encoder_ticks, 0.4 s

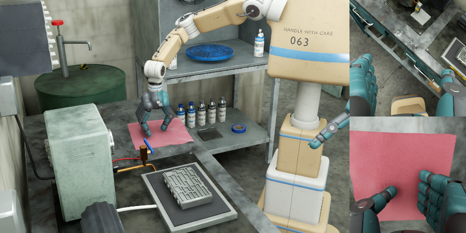R joints -22 68 97 65 -70 53, 277 -607 32, 3 -3 -100, 61 -79 4, 50, tips 0 -40 180, 43 36 184, 14 36 184, -14 36 184, -43 36 184. L joints 27 10 113 20 -103 108, 595 175 248, 53 -21 -82, -6 -98 21, 156, tips 0 97 180, 43 -93 183, 14 -93 183, -14 -93 183, -43 -93 183. Torso joints 677. Camera 1656 127 837, -82 -38 -44, -41 91 -2
1801,2823,3153,2786,1249,2652,50,0,-40,180,43,36,184,14,36,184,-14,36,184,-43,36,184,2354,2167,3339,2277,873,3273,156,0,97,180,43,-93,183,14,-93,183,-14,-93,183,-43,-93,183,677

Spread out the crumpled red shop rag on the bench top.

1770,2836,3190,2785,1267,2676,50,0,-40,180,43,37,184,14,36,183,-14,36,184,-43,36,184,2353,2169,3340,2279,873,3274,156,0,97,180,43,-93,183,14,-93,183,-14,-93,183,-43,-93,183,677
